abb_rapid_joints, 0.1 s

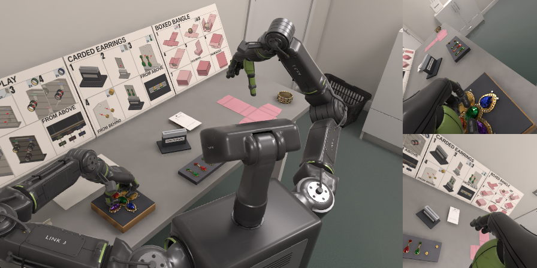R joints 109 52 -51 98 -99 115 -140, 439 -287 1173, 0 0 -100, 100 0 0, 96, tips 15 -12 123, 21 106 124, 4 106 125, -13 107 122, -28 104 102. L joints 107 52 -109 112 115 -47 -27, 421 115 883, 0 -1 -100, -21 98 -1, 12, tips 17 -28 106, 18 -64 108, 7 -45 62, -10 -42 56, -22 -42 51. Torso joints 304. Base. Camera -416 447 1790, 66 -47 -59, -53 -85 8
T_ROB_R: MoveAbsJ [108.9,51.5,-51.3,97.6,-98.8,115.3,-139.7], vmax, fine, tool0;
T_ROB_R: g_MoveTo 96.0;
T_ROB_R: Set_thumb [15.0,-12.0,123.1];
T_ROB_R: Set_index [21.1,105.6,124.2];
T_ROB_R: Set_middle [4.0,106.2,125.3];
T_ROB_R: Set_ring [-12.5,106.7,121.6];
T_ROB_R: Set_little [-28.1,104.3,102.2];
T_ROB_L: MoveAbsJ [107.4,52.0,-108.7,112.5,114.6,-47.1,-27.5], vmax, fine, tool0;
T_ROB_L: g_MoveTo 11.5;
T_ROB_L: Set_thumb [17.4,-28.1,106.3];
T_ROB_L: Set_index [18.3,-64.0,108.5];
T_ROB_L: Set_middle [6.6,-45.3,62.4];
T_ROB_L: Set_ring [-10.0,-42.2,56.2];
T_ROB_L: Set_little [-21.8,-41.5,51.3];
Set_torso [303.9];
Set_base [0.0,0.0,0.0];

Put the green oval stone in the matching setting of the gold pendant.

T_ROB_L: MoveAbsJ [107.8,52.2,-108.3,112.4,115.1,-47.7,-27.5], vmax, fine, tool0;
T_ROB_L: g_MoveTo 13.3;
T_ROB_L: Set_thumb [17.4,-27.8,106.4];
T_ROB_L: Set_index [18.1,-65.7,108.5];
T_ROB_L: Set_middle [6.6,-45.3,63.4];
T_ROB_L: Set_ring [-10.5,-41.8,56.7];
T_ROB_L: Set_little [-21.5,-41.5,51.3];
Set_base [-0.1,0.2,0.0];
